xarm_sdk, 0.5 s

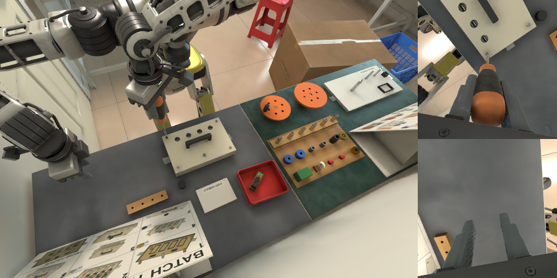R 291 -391 912, 0 0 -100, -100 8 0, 32. L 265 -156 1007, 0 0 -100, 60 -80 0, 29. Base. Camera 607 -212 1451, -40 26 -88, 48 88 5
right.set_servo_cartesian([291.2, -391.2, 912.4, -180.0, -0.1, -94.7])
right.set_gripper_position(250)
left.set_servo_cartesian([265.3, -155.6, 1006.9, 179.9, 0.2, 36.7])
left.set_gripper_position(222)
base.move(0.0, 0.0, 0.0)

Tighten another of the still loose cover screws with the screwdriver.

right.set_servo_cartesian([291.2, -391.0, 912.1, -180.0, -0.1, -94.7])
left.set_servo_cartesian([264.3, -154.7, 1001.4, 180.1, 0.2, -12.8])
left.set_gripper_position(10)
